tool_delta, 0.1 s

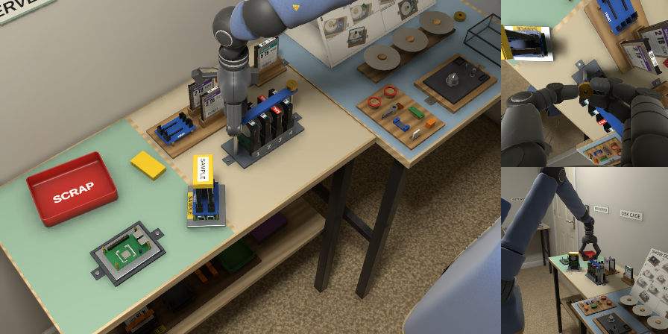R -30 1045 932, 0 100 1, 1 -1 100, 15, tips 0 -20 157, 15 18 160, -15 18 160. Camera 1170, 0 79 61, 100 0 0

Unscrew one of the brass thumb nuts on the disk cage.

R500500501500500464502t500498500i500501500m500502500
